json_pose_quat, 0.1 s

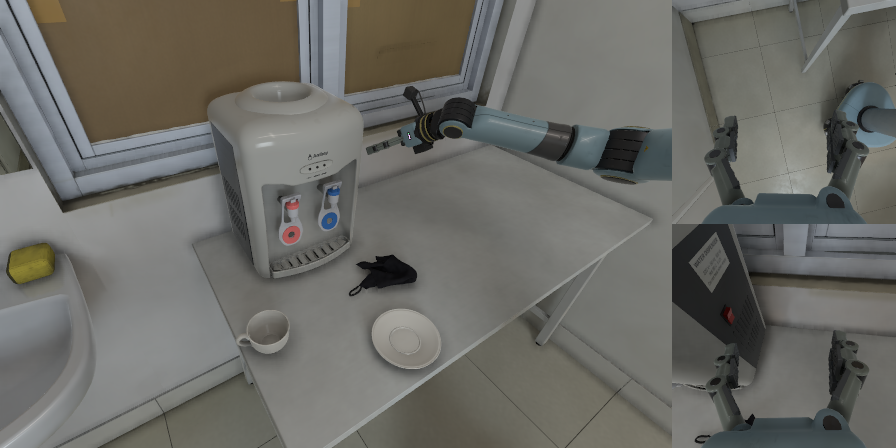R 549 -710 270, 67 -49 -56, -59 -81 0, 104. L 591 288 144, 19 -38 -91, -86 -51 3, 104. Camera 498 158 669, 16 -77 -62, -98 -22 2
{"right": {"position": [0.549, -0.710, 0.270], "rotation": [0.146, 0.840, -0.275, 0.444], "gripper": 0.104}, "left": {"position": [0.591, 0.288, 0.144], "rotation": [0.119, 0.849, -0.482, 0.182], "gripper": 0.104}}

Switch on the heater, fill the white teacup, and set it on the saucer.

{"right": {"position": [0.572, -0.724, 0.264]}, "left": {"position": [0.591, 0.287, 0.143]}}
